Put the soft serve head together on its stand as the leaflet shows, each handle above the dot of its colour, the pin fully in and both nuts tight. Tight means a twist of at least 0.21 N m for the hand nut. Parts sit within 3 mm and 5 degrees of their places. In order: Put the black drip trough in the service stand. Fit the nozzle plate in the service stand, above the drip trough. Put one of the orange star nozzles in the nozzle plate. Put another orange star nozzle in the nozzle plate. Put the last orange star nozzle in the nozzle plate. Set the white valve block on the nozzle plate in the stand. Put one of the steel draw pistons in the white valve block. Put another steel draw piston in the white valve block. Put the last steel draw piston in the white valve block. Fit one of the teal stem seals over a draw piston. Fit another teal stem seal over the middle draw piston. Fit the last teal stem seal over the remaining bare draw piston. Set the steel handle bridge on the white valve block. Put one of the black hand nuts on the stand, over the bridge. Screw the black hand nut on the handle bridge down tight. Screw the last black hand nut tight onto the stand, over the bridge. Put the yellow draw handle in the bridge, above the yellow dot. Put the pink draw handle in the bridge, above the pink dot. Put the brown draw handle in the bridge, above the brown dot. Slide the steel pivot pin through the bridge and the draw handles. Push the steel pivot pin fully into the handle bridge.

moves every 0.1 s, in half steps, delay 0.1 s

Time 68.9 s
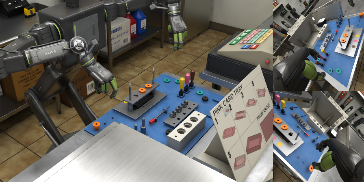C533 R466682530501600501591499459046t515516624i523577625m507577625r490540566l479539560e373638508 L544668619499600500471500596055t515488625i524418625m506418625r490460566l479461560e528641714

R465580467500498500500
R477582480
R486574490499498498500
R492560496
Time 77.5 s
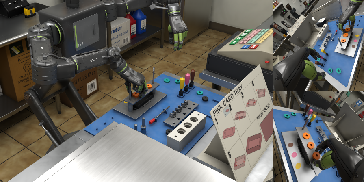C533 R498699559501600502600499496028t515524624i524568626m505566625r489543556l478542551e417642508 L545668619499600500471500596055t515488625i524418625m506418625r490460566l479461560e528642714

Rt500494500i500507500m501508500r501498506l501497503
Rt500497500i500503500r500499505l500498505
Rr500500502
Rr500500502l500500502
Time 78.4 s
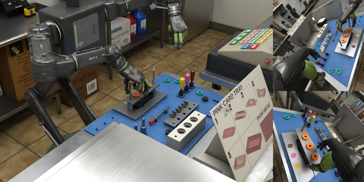C533 R499696559501600502600499496066t515507625i524588626m506588626r490541564l479539558e416639508 L545668619499600500471500596055t515488625i524418625m506418625r490460566l479461560e528641714

R550458478500512500500r500499501
R572470469500518500500
R589482468500520500500r500499501e563486529
R594494467498522501500
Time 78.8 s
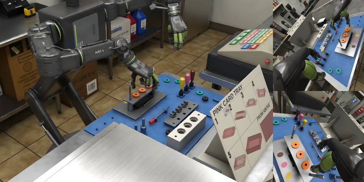C533 R509687555501600502599499486071t515504624i524590626m506590625r490541565l478539560e423635510 L545668619499600500471500596055t515488625i524418625m506418625r490460566l479461560e528641714

R593498461497524499500
R588500452499526498500
R577506436499528498500
R564508424497528499500e547508531
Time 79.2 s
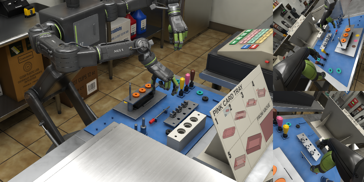C533 R530687546500600502595500469071t515504624i524590626m506590625r490540566l478539560e437635518 L545668619499600500471500596055t515488625i524418625m506418625r490460566l479461560e528642714

R552508413497526499500e536506527
R542510405497524499500
R535518405497524499500
R533524410497522499500
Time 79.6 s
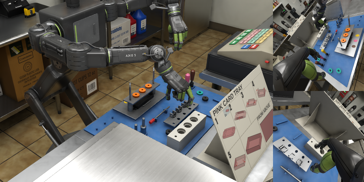C533 R543689528500600501587501451071t515504624i524590626m506590625r490540566l478539560e446637524 L545669619499600500471500596055t515488625i524418625m506418625r490460566l479461560e528642714

R527536427499518498500
R521546447499514498500
R512552471497508499500
R503550489
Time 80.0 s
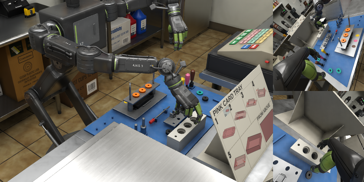C533 R551696512501600502580501439071t515504624i524590626m506590625r490540566l478539560e454644531 L545668619499600500471500596055t515488625i524418625m506418625r490460566l479461560e528642714

R497540497497502499500
R495526497
R496512499
hold
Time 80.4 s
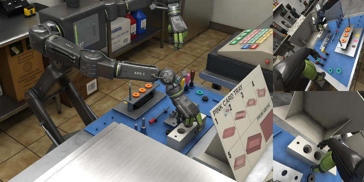C533 R552705510501600500578500438071t515504624i524590626m506590625r490540566l478539560e455649533 L545668619499600500471500596055t515488625i524418625m506418625r490460566l479461560e528642714

hold
hold
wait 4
R496502501
R496504501t500505500i500496500m500495500
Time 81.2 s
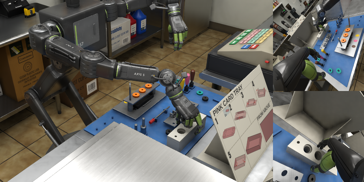C533 R552706510501600500578499438071t515504624i524590626m506590625r490540566l478539560e455650533 L545668619499600500471500596055t515488625i524418625m506418625r490460566l479461560e528642714

hold
R497500499i500496500m500495500
Rt500504500i500496500m500495500
Rt500504500i500496500m500495500
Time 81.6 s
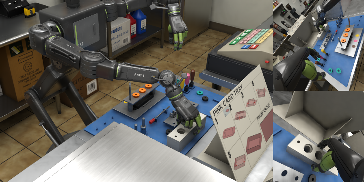C533 R552707510501600500578499438062t515508624i523586626m506585625r490540566l478539560e455650533 L545668619499600500471500596055t515488625i524418625m506418625r490460566l479461560e528642714

R496496501t500504500i500496500m500495500
Rt500504500i500495500m500495500
Rt500499500i500495500m500499500
Ri500495500
Rt500513498i500495499m500493498r500500499l500500499
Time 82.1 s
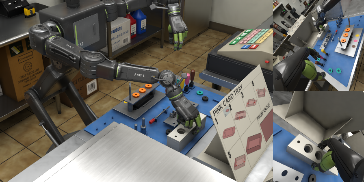C533 R552707510501600500578499438054t515511625i524580626m506580626r490540566l478539560e455650533 L545668619499600500471500596055t515488625i524418625m506418625r490460566l479461560e528642714

Rt501528495i499488498m500486496r500500497l501500497
Rt503538490i498482496m500482494
Rt503536491r500500497l501501497
Rt503538490i498480496m499480495r500500497l501501497
R496494501
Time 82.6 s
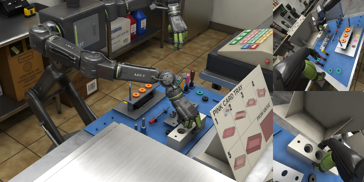C533 R552707511501600500578499438050t515514624i523579625m507579625r490540563l479539557e455650533 L545668619499600500471500596055t515488625i524418625m506418625r490460566l479461560e528642714

R496482501r500500497l500500498
R493466504
R483446518r500501497l500500498e480464477
R469434535e471454467
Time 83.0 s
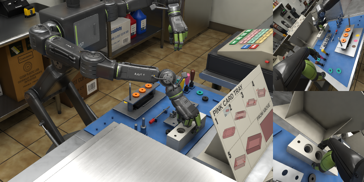C533 R551705511501600500578500438050t515513624i523578625m506578625r490540559l479540554e455649532 L545669619499600500471500596055t515488625i524418625m506418625r490460566l479461560e528642714

R457428551e464450465
R450428562r500501499l500501499e463456468
R447436567e463456474
R446442569502498499500e471462480
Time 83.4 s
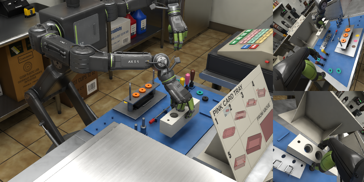C533 R543692521501600500578499438050t515513624i523578625m506578626r490541557l479540552e446639524 L545668619499600500471500596055t515488625i524418625m506418625r490460566l479461560e528641714

R446442569i499481496r499501499l500501499e472460486
R444440570e479460492
R444440570e484464497
R445440572e487464500
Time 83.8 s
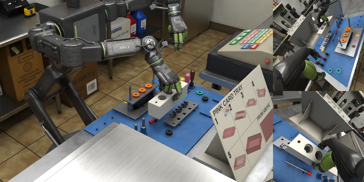C533 R531682536502600500579499439050t515513624i523578625m506578626r490542556l478541551e439630520 L545669619499600500471500596055t515488625i524418625m506418625r490460566l479461560e528642714

R446440569e489460504
R446442569e494464508
R446442569e497464511
R448446569501498502500e500464513
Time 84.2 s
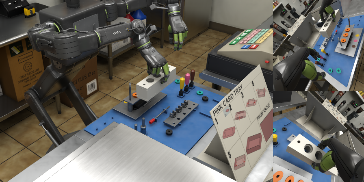C533 R519671551501600500579499439050t515513624i524578625m506578626r490542556l478542551e436623520 L545669619499600500471500596055t515488625i524418625m506418625r490460566l479461560e528642714

R452452561e502468514
R458462553e502472514
R465480542e504482511
R475494533e507492508
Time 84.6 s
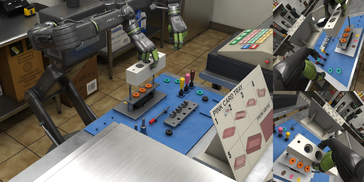C533 R509663564501600500579499439050t515513624i524578625m506578626r490542556l478542551e436616523 L545668619499600500471500596055t515488625i524418625m506418625r490460566l479461560e528642714

R485504519e508500504
R492508509e504504501
R496504501e502504499
Re502504499
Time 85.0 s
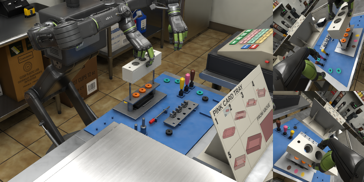C533 R505665569500600500579500439050t515513624i524578625m506578626r490542556l478542551e437615524 L545668619499600500471500596055t515488625i524418625m506418625r490460566l479461560e528642714

hold
hold
R496494499
R497498499499500503500
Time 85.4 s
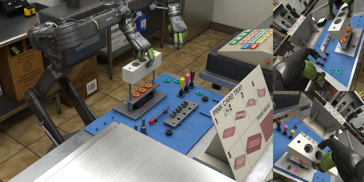C533 R505665569500600500579500439050t515513624i524578625m506578626r490542556l478542551e437616523 L545668619499600500471500596055t515488625i524418625m506418625r490460566l479461560e528642714

R499502498
R497502499
R497498499500500500500
R496498499
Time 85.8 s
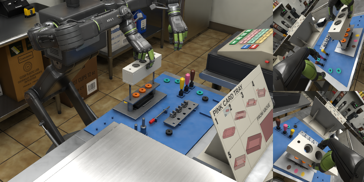C533 R506667569499600499579500439050t515513624i524578625m506578626r490542556l478542551e438617524 L545668619499600500471500596055t515488625i524418625m506418625r490460566l479461560e528642714

R496500501
R494498502
R494496502
R495494497
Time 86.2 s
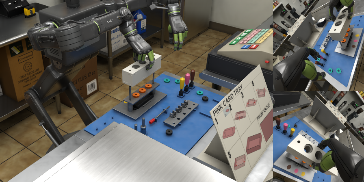C533 R505668569499600499580501439050t515513624i524578625m506578626r490542556l478542551e438617524 L545668619499600500471500596055t515488625i524418625m506418625r490460566l479461560e528642714

R496494495
R499494496
R502494499
R501494504
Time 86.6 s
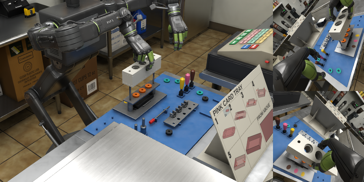C533 R505668568499600499579501439050t515513624i524578625m506578626r490542556l478542551e438618523 L545668619499600500471500596055t515488625i524418625m506418625r490460566l479461560e528642714

R500494506e504492507
R497494503
R494496500
R493500498
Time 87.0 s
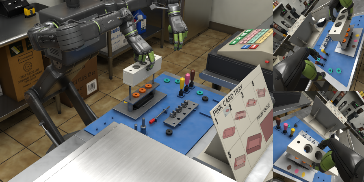C533 R506669569499600499580501439050t515513624i524578625m506578626r490542556l478542551e439617524 L545669619499600500471500596055t515488625i524418625m506418625r490460566l479461560e528642714

R495502497
hold
hold
hold
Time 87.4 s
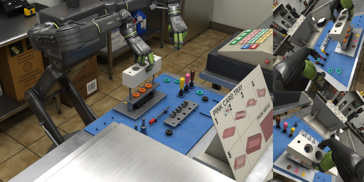C533 R505670569499600499579501439050t515513624i524578625m506578626r490542556l478542551e438618523 L545668619499600500471500596055t515488625i524418625m506418625r490460566l479461560e528642714

R496502501
R496516501498500501500
R496530501
R498540501
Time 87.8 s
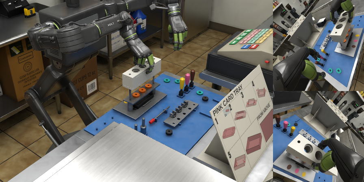C533 R505674569498600499580500439050t515513624i524578625m506578626r490542556l478542551e439619523 L545668619499600500471500596055t515488625i524418625m506418625r490460566l479461560e528642714

R497544499
R496544499
R496534501e509518501
R496524501e507512502
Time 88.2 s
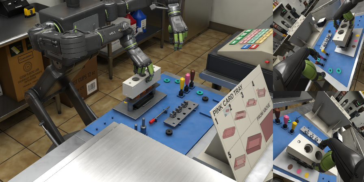C533 R505685569498600499579501439050t515513624i524578625m506578626r490542556l478542551e441625523 L545668619499600500471500596055t515488625i524418625m506418625r490460566l479461560e528642714

R496510501e502504499
R494500502e499502498
R496496499
R497496497
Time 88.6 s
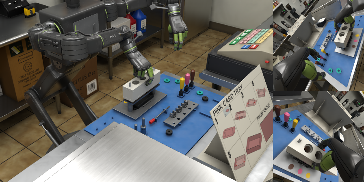C533 R505688569499600499579500439050t515513624i524578625m506578626r490542556l478542551e442627523 L545668619499600500471500596055t515488625i524418625m506418625r490460566l479461560e528642714

R499496496
R501494497
R501494502
R499494504
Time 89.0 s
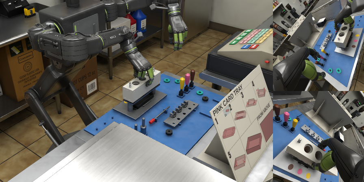C533 R506688569498600499579501439050t515513624i524578625m506578626r490542556l478542551e442627523 L545668619499600500471500596055t515488625i524418625m506418625r490460566l479461560e528642714

R497496503
R496500499
R496502499
R496500499
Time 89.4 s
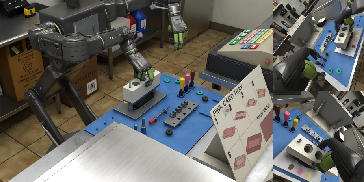C533 R506690569498600499579501439050t515513624i524578625m506578626r490542556l478542551e442628523 L545668619499600500471500596055t515488625i524418625m506418625r490460566l479461560e528642714

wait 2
R496500499t501520497i499490499m500490498
Rt500499500i500499500m500499500
Rt500498500i500502500m500502500
Rt500496500i500504500m500504500
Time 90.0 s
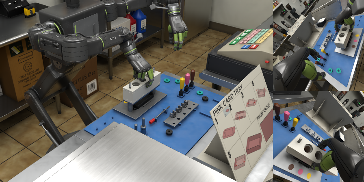C533 R506690569499600499579500439053t515511625i524579625m506579626r490542556l478542551e442628523 L545668619499600500471500596055t515488625i524418625m506418625r490460566l479461560e528642714

Rt500491500i500510500m500510500r500499502l500499501
Ri500511500m500510500r501497503l500499504
Rt500496500i500505500m500505500r500499506l500499503
Rt500501500r500500504l501499505
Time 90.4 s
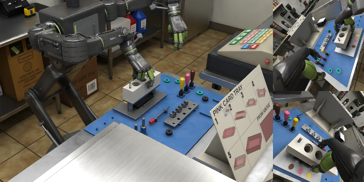C533 R505690569498600499579501439071t515503625i524590625m506589626r490540559l478540554e442628523 L545668619499600500471500596055t515488625i524418625m506418625r490460566l479461560e528642714

R498494501i500498500r500500503
R498484501r500500502l501499504
R498476501r500500502
R497470499r500500502e494480500
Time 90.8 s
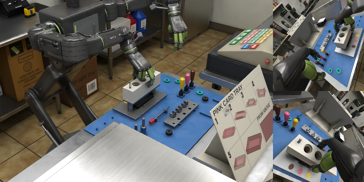C533 R506688569498600499579501439069t515504625i524588625m506589626r490540563l479539558e442628523 L545668619499600500471500596055t515488625i524418625m506418625r490460566l479461560e528642714

R497472499r500500502e494480500
R497478499r500500502
R496486501
Rm500500499
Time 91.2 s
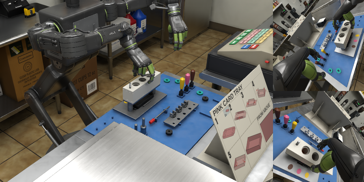C533 R506683569498600499579501439069t515504625i524588625m506589626r490540566l479539559e441624523 L545668619499600500471500596055t515488625i524418625m506418625r490460566l479461560e528642714

hold
R497498499
hold
Ri500501500m500499500
Rt500497500i498505500m499488498
Rt500490500i495512500m499469483
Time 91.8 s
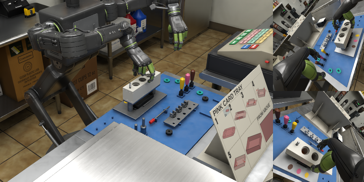C533 R506683569498600499579501439069t515504625i524589625m506588625r490540566l479539559e441624523 L545668619499600500471500596055t515488625i524418625m506418625r490460566l479461560e528642714

Rt500486499i494512500m500459461
Rt500487498i494511498m501471456
hold
Rt500497499
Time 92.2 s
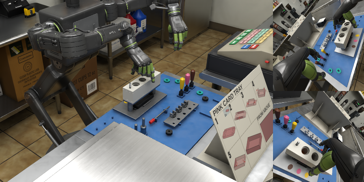C533 R506683569498600499579501439070t515489623i516604624m506544581r490540566l479539559e441624523 L545668619499600500471500596055t515488625i524418625m506418625r490460566l479461560e528642714

Rm500500496
hold
R497490499500498500500t500517502i500489502
R496474495
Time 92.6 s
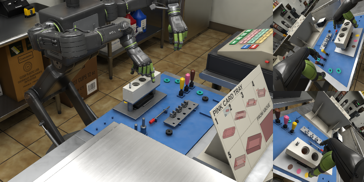C533 R506683569498600499580501439071t515489623i515605624m506544574r490540566l479539559e441624523 L545668619499600500471500596055t515488625i524418625m506418625r490460566l479461560e528642714

R497460478500496500500t500514501i500487501
R496454455502494499500t500510500i500489500
R497460430502492499500t499511500i499490500
R497474409502490499500t500512500i500490500
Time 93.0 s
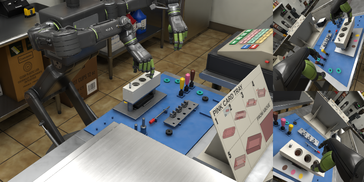C533 R506675562498600499582501443042t515508625i515587626m506544574r490540566l479539559e436622520 L545668619499600500471500596055t515488625i524418625m506418625r490460566l479461560e528642714

R497488396501488497500t500510500i500490500e429514461
R498500392499488498500t500508500i500489500e431518465
R498510392499488498500t500508500i500489500e439526471
R497520396501488497500t501508498i501490498m500500499r500500499e444530475
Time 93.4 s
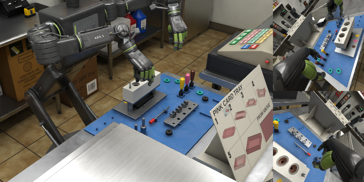C533 R506673540499600499587500450023t515521625i515574626m506544574r490540566l479539559e421624512 L545668619499600500471500596055t515488625i524418625m506418625r490460566l479461560e528642714

R497536403501488497500t500503499i500496499m500499500r499500500
R496554413499488498500t501508498i501490498m500500499r500500499
R496568432499488498500t501517495i502482495m500500497r500500497l500500498
R497578457499490498500t500501500i500499500m500500501r501500500l501500500
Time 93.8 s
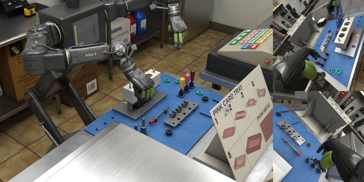C533 R506682519501600500591500458008t516530623i516563624m506543573r490540565l479539559e411632507 L545668619499600500471500596055t515488625i524418625m506418625r490460566l479461560e528642714

R497578478t499492502i498510502m500500502r500500501l500500501
R498566492500498500500r500500502
R497550499
R498534501e504508501
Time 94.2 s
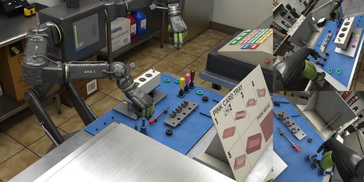C533 R506698515501600501592500462014t515526624i515567625m506544574r490540566l479539560e409641506 L545668619499600500471500596055t515488625i524418625m506418625r490460566l479461560e528642714

R498520501e504500501
Re504502501
hold
hold
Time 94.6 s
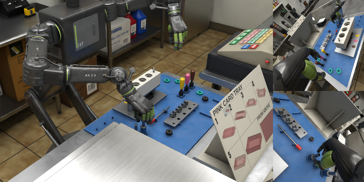C533 R506702515501600501592500462016t515525624i515568625m506544575r490540566l478539560e409642506 L545668619499600500471500596055t515488625i524418625m506418625r490460566l479461560e528642714

hold
R499500503
R499502503499500498500t500505500i500497500
R499502503
Ri500496500
Rt500504500i500496500
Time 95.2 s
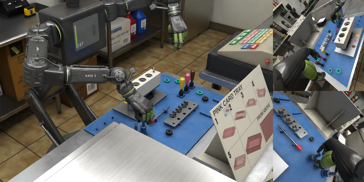C533 R507703515501600500592499462011t515529624i515566625m506544574r490540566l478539560e409643506 L545668619499600500471500596055t515488625i524418625m506418625r490460566l479461560e528642714

hold
Rt500503500i500496500
Rt500504500i501496500
Ri501496500
